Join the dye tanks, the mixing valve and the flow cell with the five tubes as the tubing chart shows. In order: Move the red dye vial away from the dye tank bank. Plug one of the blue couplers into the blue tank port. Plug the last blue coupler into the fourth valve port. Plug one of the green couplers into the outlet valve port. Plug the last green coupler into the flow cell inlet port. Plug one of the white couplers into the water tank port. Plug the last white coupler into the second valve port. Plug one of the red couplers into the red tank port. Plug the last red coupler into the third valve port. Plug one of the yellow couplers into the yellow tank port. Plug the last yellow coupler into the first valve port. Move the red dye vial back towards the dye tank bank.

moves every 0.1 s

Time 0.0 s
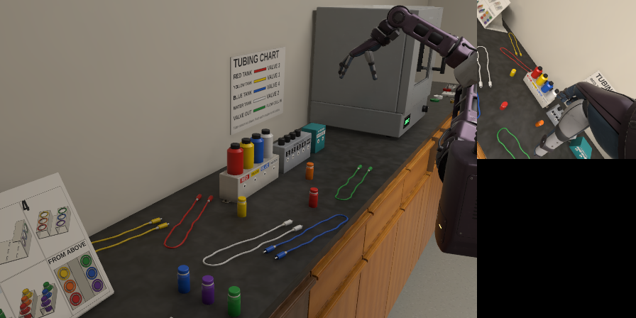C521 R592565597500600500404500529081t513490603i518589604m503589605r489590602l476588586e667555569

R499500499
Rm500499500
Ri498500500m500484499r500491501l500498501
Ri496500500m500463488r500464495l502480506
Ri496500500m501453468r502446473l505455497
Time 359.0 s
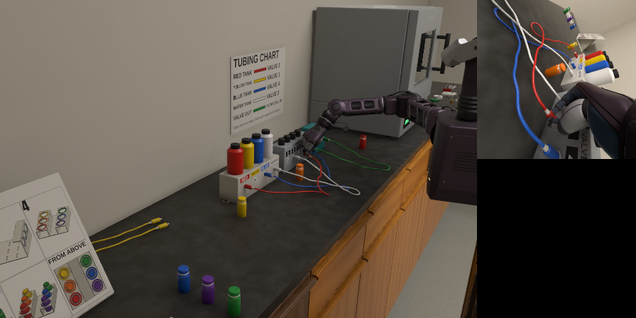C521 R569652662473594523436500423002t513529604i513550606m506538553r491536547l481535543e658602658

R499499499499498499500
R498499500498497498500
R499500500498497498500
R499499500499497497500
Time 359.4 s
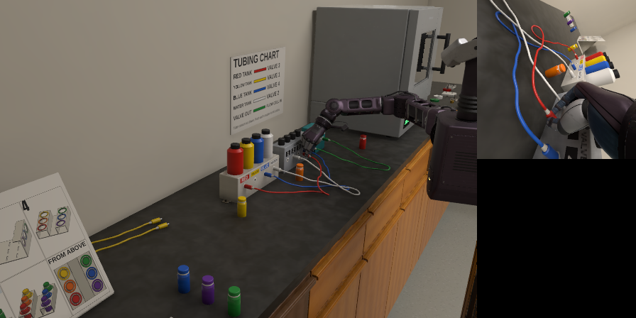C521 R569652663474595520438500421002t513529604i513550606m506538553r491536547l481535543e656602658

R499499500499497498500
R498498500499497498500
R498499500498497498500
R498499500498497497500
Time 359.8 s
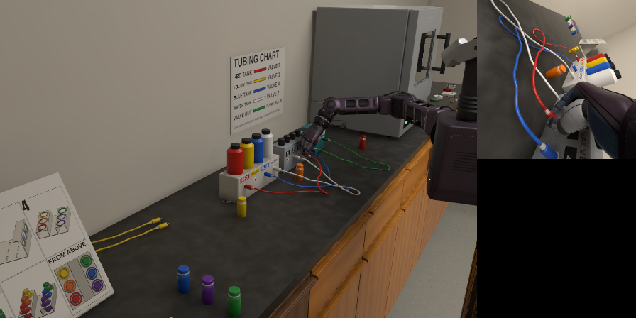C521 R568652663477596517441500419002t513529604i513550606m506538553r491536547l481535543e653602657

R499499500499497497500
R499499500499497497500
R499499500499497498500e492497499
R499499500499497498500
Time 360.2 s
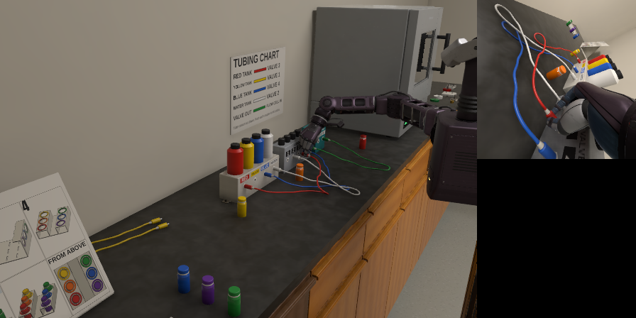C521 R568652663479597514444500417002t513529604i513550606m506538553r491536547l481535543e649602657

R499499500499498498500
R499500500498498497500
R498499500499497497500
R498499501499497498500
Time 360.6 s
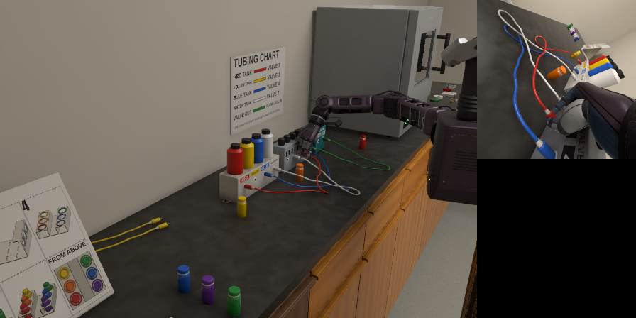C521 R567652664482598511448500415002t513529604i513550606m506538553r491536547l481535543e646602656

R496499501t499509497i502489496
R495500502t499511496i502487495l500501500
R494500503500500499500t500514495i503485494
R494500503t501516494i503484493
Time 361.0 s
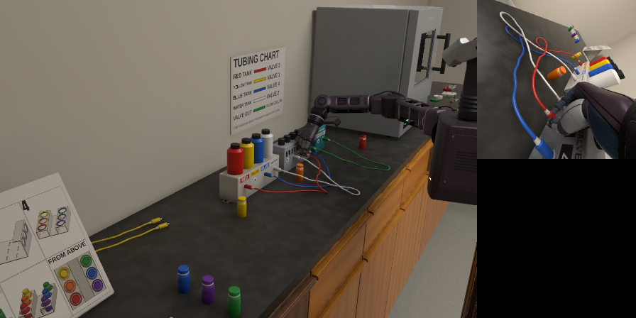C521 R567651664483598510449500414002t513529604i513549605m506538553r492536547l482535542e643602656

Rt501518493i503482493
Rt501520492i503481492
hold
Rt502519492
